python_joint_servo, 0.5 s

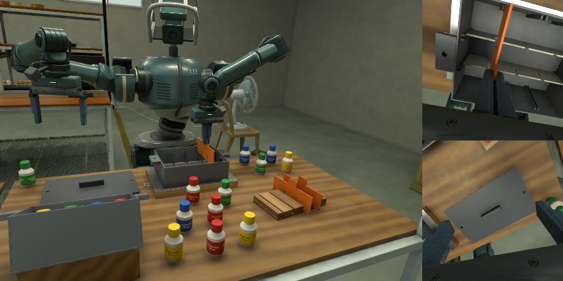R joints 144 74 -128 104 -74 102 -137, 388 -412 275, 0 -1 -100, -29 -96 1, 110. L joints 123 21 -117 123 -69 63 90, 321 53 158, 0 0 -100, 0 -100 0, 2. Torso joints 408. Base. Camera 1243 -318 492, -87 37 -32, 37 93 6
right.servo_j([2.521, 1.295, -2.232, 1.809, -1.293, 1.780, -2.390])
right.gripper.move(0.110)
left.servo_j([2.147, 0.362, -2.046, 2.153, -1.212, 1.099, 1.569])
left.gripper.move(0.002)
torso.move(0.408)
base.move(0.000, 0.000, 0.000)

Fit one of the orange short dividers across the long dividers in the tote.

left.servo_j([2.030, 0.306, -2.155, 2.152, -1.397, 0.983, 1.661])
left.gripper.move(0.000)
